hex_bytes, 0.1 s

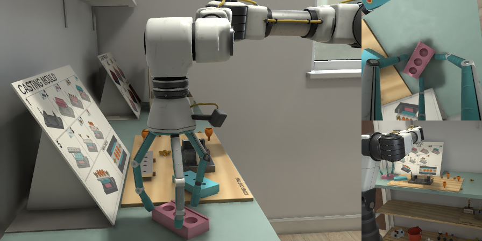R -18 299 618, 0 100 0, -77 0 -64, 79, tips 0 -46 199, 40 23 200, -40 23 199. Base. Camera 334, 0 22 98, 100 2 0

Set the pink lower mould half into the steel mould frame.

8047FD8128008008008B9800800800800800800800800800800800800
